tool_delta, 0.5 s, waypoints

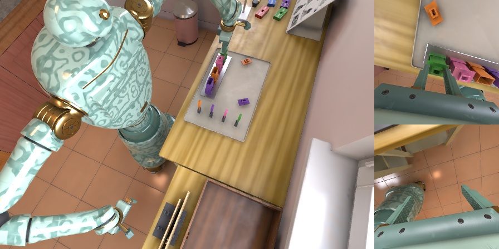R -326 902 -58, 0 100 0, -45 0 -90, 110. L 140 792 733, 1 100 0, -36 1 -93, 34. Base. Camera 1696, -7 93 36, 100 7 0

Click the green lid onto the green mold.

R500500500 L562481530500499460495 B500500500
